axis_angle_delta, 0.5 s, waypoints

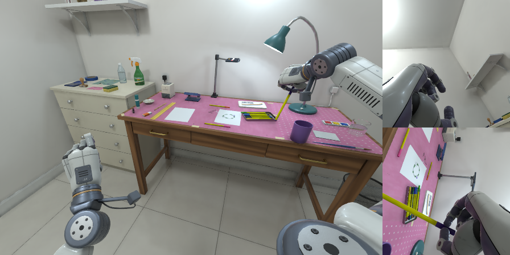R 320 -792 256, 4 -77 -64, 100 1 6, 0, tips 19 36 107, 19 53 108, 7 45 62, -10 43 56, -22 42 51. L 616 -124 151, 94 -33 -12, -12 4 -99, 15, tips 17 -26 107, 17 -68 108, 6 -43 74, -10 -41 66, -22 -39 59. Base. Head -43 29. Camera 117 -62 441, 64 -60 -48, -68 -73 0

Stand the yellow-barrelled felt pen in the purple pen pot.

right position: -5.4 -15.6 -1.3; rotation: -0.89 0.45 -0.02 15.3; thumb: 0.1 1.1 -0.5; index: 0.4 -1.5 -1.3; middle: 0.0 -0.1 0.1; ring: 0.0 0.0 0.0; little: 0.0 0.0 0.0
left position: 0.0 0.0 0.0; gripper: 1.5; thumb: 0.0 0.1 -0.1; index: 0.0 0.0 0.0; middle: 0.0 0.0 0.0; ring: 0.0 0.0 0.0; little: 0.0 0.0 0.0
base: 0.0 0.0 0.0
head: 0.1 0.0
